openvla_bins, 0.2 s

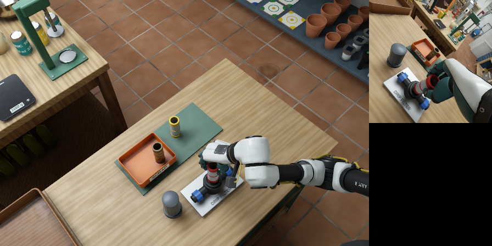R 91 145 1075, 2 54 84, -87 -41 28, 29, tips 16 25 124, 22 69 126, 4 70 125, -13 63 122, -28 66 109. Base. Camera 2012, -5 -53 -84

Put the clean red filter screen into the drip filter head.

129 130 131 127 127 129 39 128 128 128 128 128 128 128 128 128 128 128 128 128 128 128 128 128 128
